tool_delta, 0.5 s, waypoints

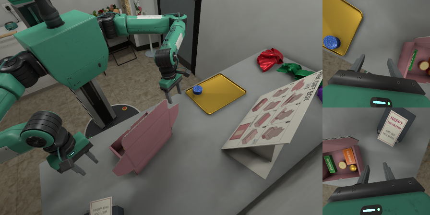R -300 515 185, 14 98 -11, -65 1 -76, 41. L 14 572 536, 16 98 -14, -64 0 -77, 69. Base. Camera 695, -7 77 63, 100 9 0

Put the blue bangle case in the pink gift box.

R500500500 L497340521500499500508 B500500500
